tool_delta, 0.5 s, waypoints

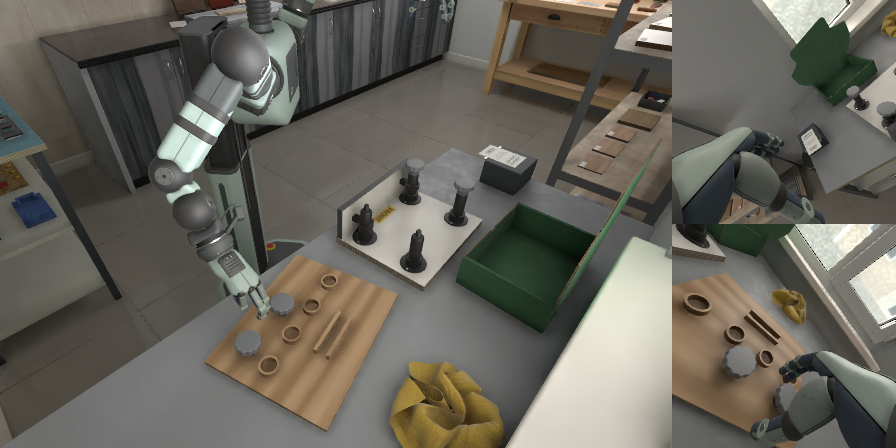R -167 593 474, 0 100 1, 74 1 -68, 63, tips 13 1 104, 20 77 106, 5 78 105, -8 34 55. L 241 246 1132, 0 100 1, -87 -1 50, 81, tips 13 10 103, 18 -89 104, 3 -89 105, -11 -90 102. Base. Camera 669, 0 65 76, 100 0 0

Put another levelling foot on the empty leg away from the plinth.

R549520491500500500501t499500500i500500500m500500500r500500499 L499500500 B500500500
